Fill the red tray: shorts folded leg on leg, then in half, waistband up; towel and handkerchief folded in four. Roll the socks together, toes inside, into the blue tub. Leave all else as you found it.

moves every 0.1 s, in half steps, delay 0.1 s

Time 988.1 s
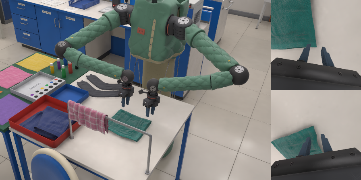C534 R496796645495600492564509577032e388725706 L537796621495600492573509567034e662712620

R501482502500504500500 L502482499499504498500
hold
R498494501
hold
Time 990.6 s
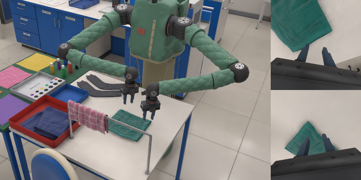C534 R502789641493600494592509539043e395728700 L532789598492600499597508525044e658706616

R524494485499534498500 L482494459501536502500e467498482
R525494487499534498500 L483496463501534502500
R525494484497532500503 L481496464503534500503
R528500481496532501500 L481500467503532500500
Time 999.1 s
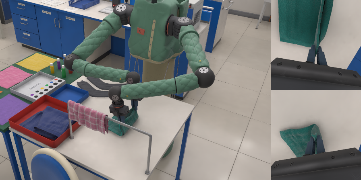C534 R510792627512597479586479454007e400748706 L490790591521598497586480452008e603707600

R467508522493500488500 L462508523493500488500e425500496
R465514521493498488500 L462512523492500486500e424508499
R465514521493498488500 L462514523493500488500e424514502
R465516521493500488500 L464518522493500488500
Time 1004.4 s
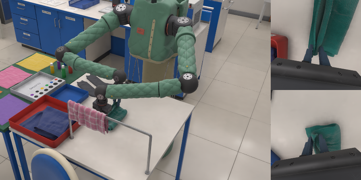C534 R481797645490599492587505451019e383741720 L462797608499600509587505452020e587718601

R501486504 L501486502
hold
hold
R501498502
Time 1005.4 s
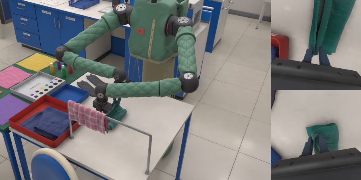C534 R481796645490599492587505452019e383742721 L462796608499600509587505452020e586718601

R498522501499500498500 L498520501498500497500
R499522498498500497500 L498520501
R499520498498500497500 L497518502498500497500
R498516501 L497516502
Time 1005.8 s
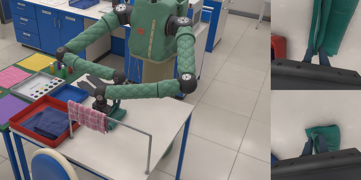C534 R481801645492599490588502452019e383744723 L462801607501600508587503452020e584720602

R500512503498500497500 L495512504498500497500
R498508501498500497516 L497508502498500497516
R495504504 L494502505
R490500507500500500529 L492500509500500500524
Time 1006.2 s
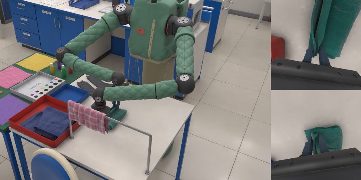C534 R480804645494599489588500452019e383746725 L460804608503600506588500452036e582721602

R487498510 L488498511e474500502
R486498511500500500535 L486498511500500500506e472502503
R489498508 L486496508
R492498506 L492498506
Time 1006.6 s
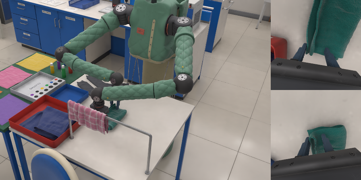C534 R477804646494599489588500452054e381745728 L458804609503600506588500452055e579720603

L498498504
hold
L501496502
hold
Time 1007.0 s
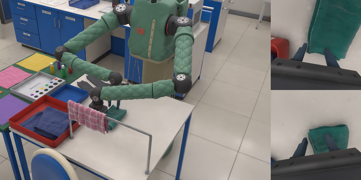C534 R477804647494599489588500452054e380745728 L457804610503600506588500452055e578721603

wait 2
R501488502 L501488502498500501500
R501480502501500502500 L503480500500500503500
R504470499501500504500 L507470500499498506500
R509466496502500506500e509482471 L510466497500498507500
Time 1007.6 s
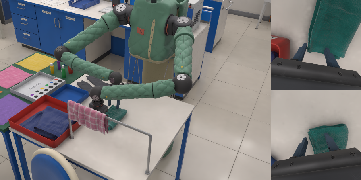C534 R477802647493599490588501452054e380744727 L457802610502600506588501452055e580719602

R517472492505500506500 L517472492502500509500
R523480488506502508497 L522480489503500510497
R530488480506502508500 L533488481504500509500
R540492473506500508500 L543492478503500508500
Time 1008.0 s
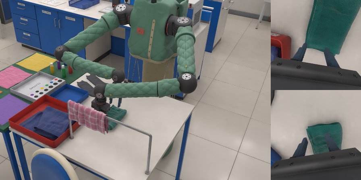C534 R480797644488599493587507451052e385741718 L461797607495600507588508452055e589719602

R545494469506500508500 L548494474503500508500e553500501
R546494468504500509500 L548494474503500510500
R540496473504500509500 L543496478503500510500
R532500479505502506500 L535500484503500508500
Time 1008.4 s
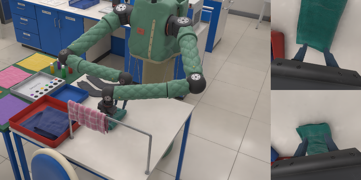C534 R489796637482598497586515452051e395741706 L470796602489599510587515452052e602719602

R521512485504502505500e532502469 L523510488504500505497
R511524492504500505500 L514522492504500505500
R506524498 L508526497
R504518499500500503500 L506518501500500503500
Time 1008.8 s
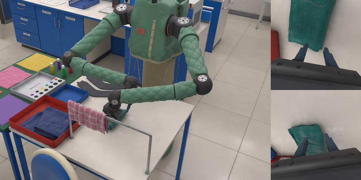C534 R493800634478597501585520452051e400742701 L475800599484598513586520453049e608722603

R501508502 L502508503
hold
hold
hold
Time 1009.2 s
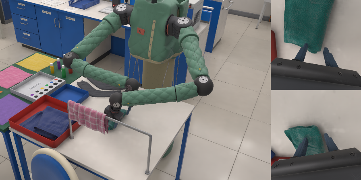C534 R494802634477597501585521452051e401743701 L476802599484598512586520453049e609722603

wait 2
L497496502
R498496504
L498496504
hold
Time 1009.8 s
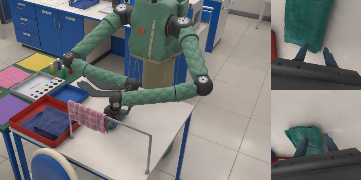C534 R494802634477597501585521452051e401743701 L476802599484598512586520453049e608722603

hold
R498498501
R498500501 L500500503
R500506503 L499504506
R500510503 L499508506
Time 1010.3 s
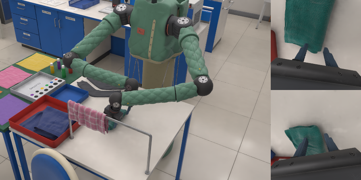C534 R494802634477597501585521452051e401743701 L476802599484598512586520453049e608723603

R500510503 L499510506
R500510503 L499512506
R500510503 L500512507
R497510502 L502510506e488508501
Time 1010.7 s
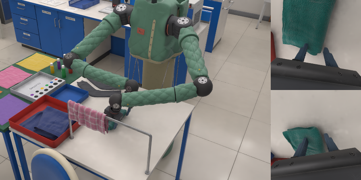C534 R494805634477597501585521452051e401745702 L475805599484598512586520453049e608724604

R497510502 L502510506e488508501
R498508501 L499506506e488508501
hold
L500498503
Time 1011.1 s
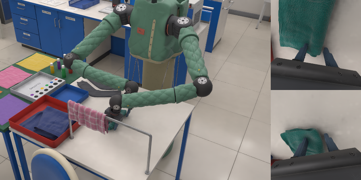C534 R493807634477597501585521452052e401745702 L476807600483598512586520453049e608725604

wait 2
R500500503 L500498503
L500500503
R500502503
L498500504
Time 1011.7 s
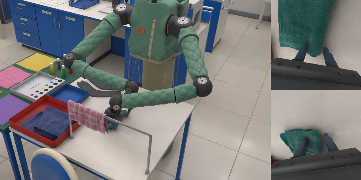C534 R493808634477597501585521452052e401745702 L476808600483598512586520453049e608725604

L498502504
R497502502
hold
hold
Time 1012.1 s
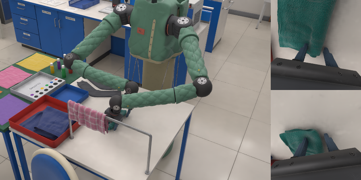C534 R493808634477597501585520452052e401745703 L476808600483598512586521453049e608725604

R497502502500500500493 L498502504500500500495
R495502504
R495502504500500500487 L495500504500500500489
R494502505 L495500504
R496500505500500500492 L498502504499500498493
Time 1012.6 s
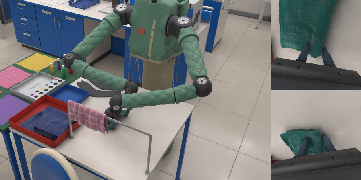C534 R493808634477597501585521452039e401745703 L475808600483598513586521453038e607725604

R496500505 L498502504
R496502505500500500494 L498502504499500498494
L496502505
R495502504499500498493 L498502504500500500493
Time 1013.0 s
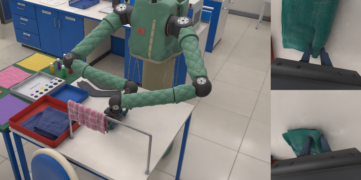C534 R492808634477597501585521452027e400745703 L474808601483598512586521453027e606725604

R495502504 L497502502
R495504504500500500492 L497502502500500497492
R496502505 L496502505
R494504505500500500491 L496504505500500500491
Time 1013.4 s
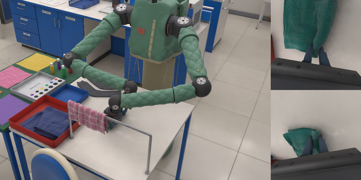C534 R492808635477597501585521452018e400745704 L474808601483598513586521453019e606725604

R494504505500500500491
R494502505 L498502504499500498492
L495502504
R495504506500502500493 L495502504500500500493
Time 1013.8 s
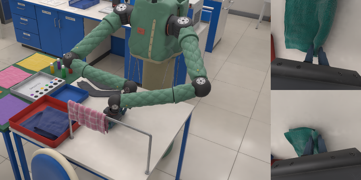C534 R491807635477597501585521452014e399745704 L473807602483598513586521453014e605725604

R495502506 L498502504500500500493
L500504503499500498494
L500502503499500498494
L500502503500500500495
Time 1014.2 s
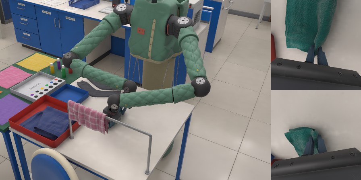C534 R491807635477597501585521452013e399745704 L473807602484598513586520453011e605725604

hold
R498502504
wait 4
R498496504 L500496503
R496488505 L498488504
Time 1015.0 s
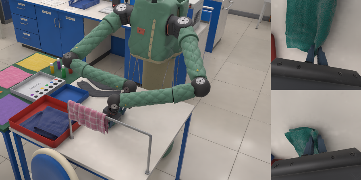C534 R490807635477597501585521452013e399745704 L473807602483598513586521453010e605725604

R496478505 L497478502
R495468506 L495468504
R492458506 L493456508
R489452508e486474498 L490450510
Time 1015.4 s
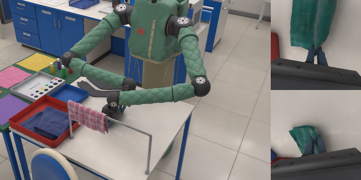C534 R489801636477597501585521452012e397743705 L472801602483598513586521453010e605723603

R486450511e481454494 L486450511
R484452512e476436491 L483450510
R481452512e478448497 L480452513
R481452514e479466505 L480454513
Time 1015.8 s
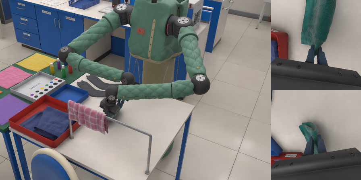C534 R485790638477597501585521452012e392731704 L468790604484598513586521453010e603719602

R481452514e478456504 L480452513
R482454513e479440498 L481454514
R482454513e480450503 L484454515
R484456515e482468509 L484454515500498500500
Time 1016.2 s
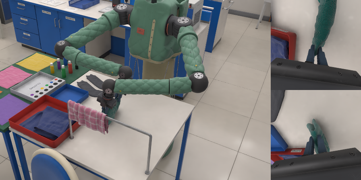C534 R482781640477597501585521452012e388720705 L464782607484598513586521453010e599715601

R485458516 L484458515
R486466515 L486466515
R490474513e489480506 L490474513
R494482509e493474500 L493482510
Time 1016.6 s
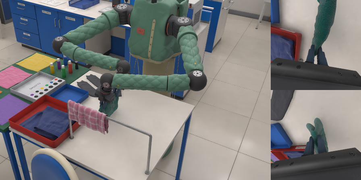C534 R479774643477597501585521452012e384715707 L462775609484598513586520454010e597712600

R498488504e496480498 L496488505
hold
R500498503
hold
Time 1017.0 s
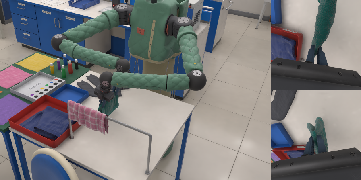C534 R479773643477597501585521452012e384712706 L461773609484598513586521453010e596712600

hold
hold
hold
hold
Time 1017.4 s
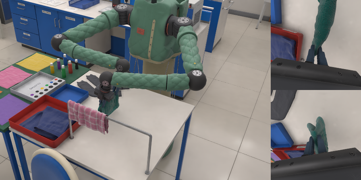C534 R479773643477597501585521452012e384712707 L461773609484598513586521453010e596712600

hold
hold
hold
hold
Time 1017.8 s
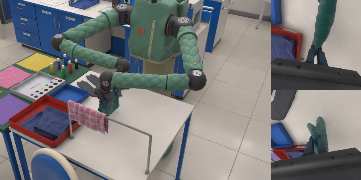C534 R479773643477597501585521452012e384712706 L461773609484598513586521453010e596712600

hold
hold
hold
R492494506500496500500 L496494505498496501500
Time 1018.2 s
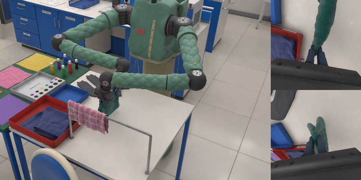C534 R479773643477597501585521452012e384712706 L461773609483598513586521454010e596712600

R483492510500492500500 L495492506498492501500
R472488513500486500500 L490488507500486500500e484496499
R462484516503482500500 L486484508500482500500
R452482519504478502500 L483480510498478501500
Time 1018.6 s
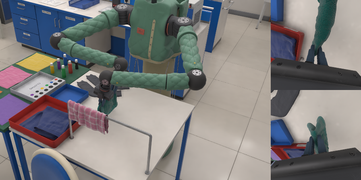C534 R473771645477597500589521460012e379710711 L459771610482598511590521461010e595710600

R444482519506474501500 L481480512498472501500
R443480517506472501500 L480480510500472503500
R442480516503472500500 L479480508500472503500
R444480515503474500500 L479480508500472503500
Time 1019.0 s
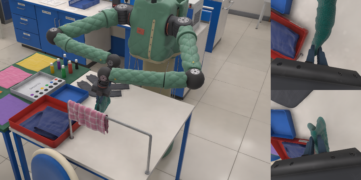C534 R461768649476597498595523479012e372705722 L455768612479598506595522480009e593709600

R442482513504474502500e469478548 L477480509498472501500
R446484511504472502500e474476542 L479484508498472501500
R447486509504472502500 L478486507498472501500e470498500
R446490508506472501500 L478490507500472503500
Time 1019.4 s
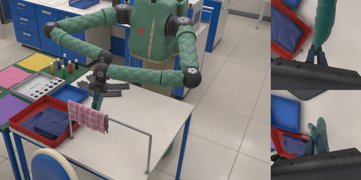C534 R449765651476597496597524500012e365700732 L450765613477597501597523499009e588708600

R446488505506474501500 L476486508498472504500
R448494504504474502500 L479494508497472502500
R447494502502474503500 L478494507498472501500
R447496502500476503500 L475496506500474503500
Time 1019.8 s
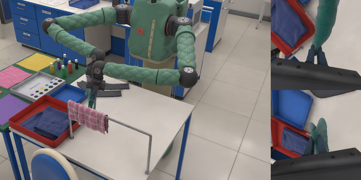C534 R437764652476597494595525519012e361697742 L445764615476597495595524519009e583708600

R447496499498478504500 L475498506498476504500
R444496499498478504500 L474498505496478505500
R445496496498478504500 L472496506498478504500
R442498493498478504500e487494537 L471496504498478504500e459504505
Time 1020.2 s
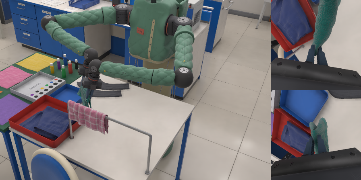C534 R424764651475596489590527534012e357696752 L438764616475596489590527534009e577709601

R443498490496480505500e489492533 L470496503498478504500e459500505
R442496488496480505500 L467496502496478505500
R442496486498478504500 L467498502496478505500
R444496485497478502500 L467498502498478504500
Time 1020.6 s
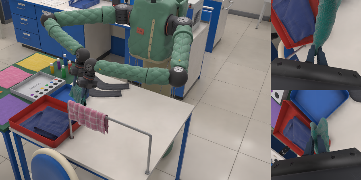C534 R411764648475595483582530548012e355694761 L430764616475595483583530547009e569709602

R442496483497480502500 L469496498498478504500
R443496480498478504500 L467496499498478504500
R445496479498478504500 L468496497498478504500
R448496477496480505500 L468496497496478505500
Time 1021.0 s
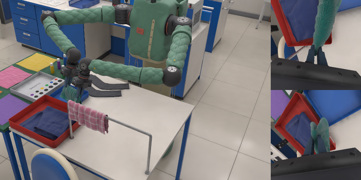C534 R397764644476594477572533561012e353694767 L422764616476594478572533561009e561710604

R448496474496480505500e500500503 L469496495496478505500
R450494473498478504500e500498500 L469496495498478504500
R451494471498478504500e500500497 L470494490498478504500
R456496471496478505500e501502494 L472494489496478505500
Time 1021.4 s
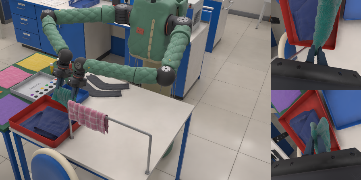C534 R387764638477593473562535570012e353693770 L415764614477594473563535570009e553710606

R459496468496480505500 L475496486496478505500e458504514
R462496466495484504500 L475496483496484505500e458502514
R464494462495488504500 L475496479495488504500e461502514
R466496461494492505500 L474498475494490505500e464508515
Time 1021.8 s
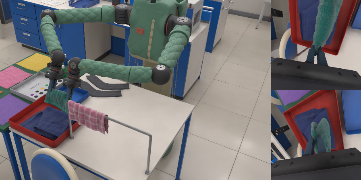C534 R377764631479592467552539576011e353692768 L409764610478592468552539576009e547710608

R463498457494494505500 L470498470492492506500e464504515
R462500456492494506500 L468500464494494505500
R464500455492494506500 L466500461494494505500
R467500455494494505500 L467502459492494506500
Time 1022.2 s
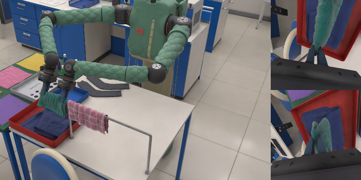C534 R369765621477590462547545576010e354694764 L401765603477590463547544576009e541710610

R467502455492494503500 L471502457492494506500
R471502454491494504500 L471502457492494506500e462504519
R474504455492494506500 L473504457492494506500
R474510452492496506500e514516452 L475510453492496506500
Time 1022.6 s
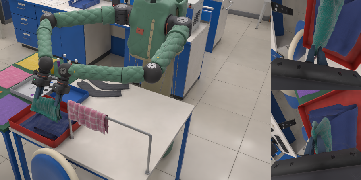C534 R361766611477587456542550576010e355696759 L394766593476587457543549576009e535710613

R476518451490500507500e516520451 L475520453492498506500
R481528454489500506500e515526454 L479528455489500506500
R484538465491500504500 L483536463489500506500
R492540483494500505500 L492540483491502504500
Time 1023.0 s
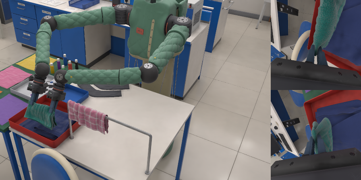C534 R356774600474583450540556572010e357699752 L389774583473583451540556572009e531714616

R502540503495500504500 L504540505493504500500e482526516
R514544522 L517544522496506498500e493524510
R519544533 L519544533498508497500
R523542538503500498500 L523542538501508494500
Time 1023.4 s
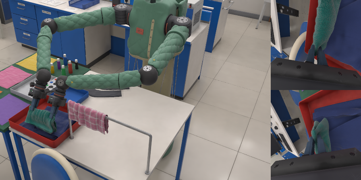C534 R358783604473582449539558572010e357704754 L391783587472582450544557569009e532717616

R524536539508500497500 L521534539505506494500
R527528543509500496500 L525530541507504492500
R527528547511500494500 L529528546508504491500e498520507
R526524548512500493500 L529524549510506490500e495516506
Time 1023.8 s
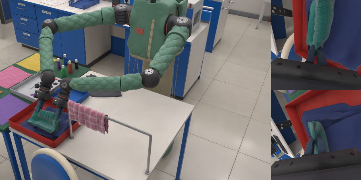C534 R363791613475585454541552575010e356706759 L396791595475586455550552570009e535721615

R529522549512500493500 L529522549511506492500e495520506
R529522549514500492500 L527524547513506490500e496522508
R527522547518500491500 L527522547516506488500e492520509
R524520542518500491500 L524520542516504488500e490518510
